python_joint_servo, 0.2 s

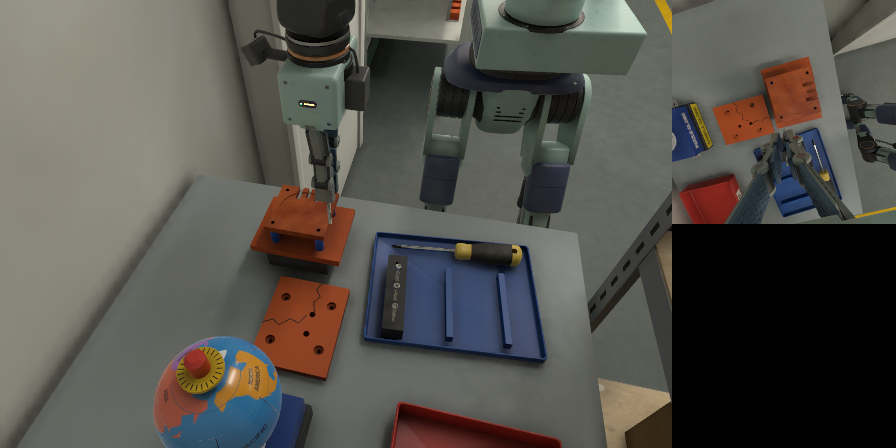R joints 47 39 16 86 -12 57 69, 486 -327 188, 1 0 -100, -99 10 -1, 8. Torso joints 397. Base. Camera 902 -241 589, -65 -12 -75, -14 99 -3
arm.servo_j([0.812, 0.682, 0.280, 1.494, -0.209, 0.988, 1.196])
arm.gripper.move(0.008)
torso.move(0.397)
base.move(0.000, 0.000, 0.000)

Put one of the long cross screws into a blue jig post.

arm.servo_j([0.821, 0.704, 0.271, 1.465, -0.212, 0.991, 1.176])
arm.gripper.move(0.000)
